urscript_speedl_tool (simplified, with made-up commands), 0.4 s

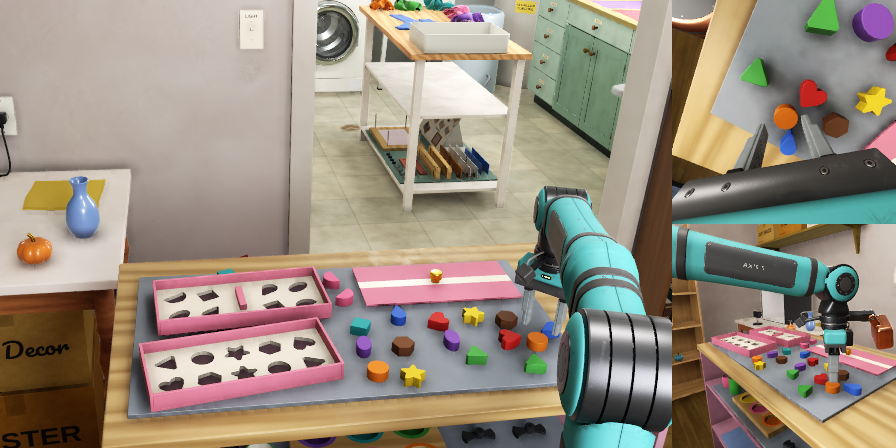R 410 790 1246, 0 100 0, -82 0 57, 47. Base. Camera 852, 2 44 90, 100 -4 0

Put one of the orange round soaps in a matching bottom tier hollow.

speedl(in_tool([0.001, 0.000, 0.000, 0.00, 0.01, 0.06]), a=5)
rq_move(145)
set_base([0.000, 0.000, 0.000])
